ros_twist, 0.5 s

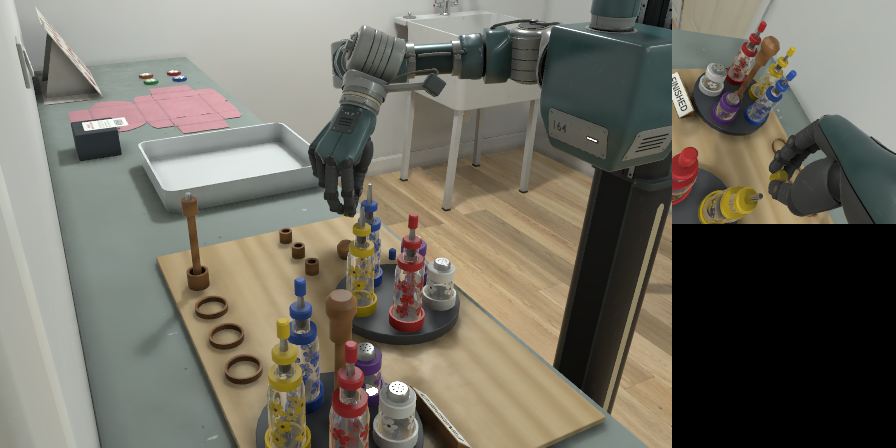R 558 29 228, 0 0 -100, 82 57 0, 5, tips 15 36 125, 24 55 126, 6 56 125, -10 42 57, -22 41 51. Base. Camera 930 747 621, -39 -79 -47, -90 44 0

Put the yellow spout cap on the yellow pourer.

twist: {linear: {x: -0.046, y: -0.010, z: 0.016}, angular: {x: 0.00, y: 0.00, z: 0.00}}
gripper: {position: 0.000}
thumb: {thumb_x: 0.000, thumb_y: 0.000, thumb_z: 0.000}
index: {index_x: 0.000, index_y: 0.000, index_z: 0.000}
middle: {middle_x: 0.000, middle_y: 0.000, middle_z: 0.000}
ring: {ring_x: 0.000, ring_y: 0.000, ring_z: 0.000}
little: {little_x: 0.000, little_y: 0.000, little_z: 0.000}
cmd_vel: {linear: {x: 0.000, y: 0.000}, angular: {z: 0.000}}
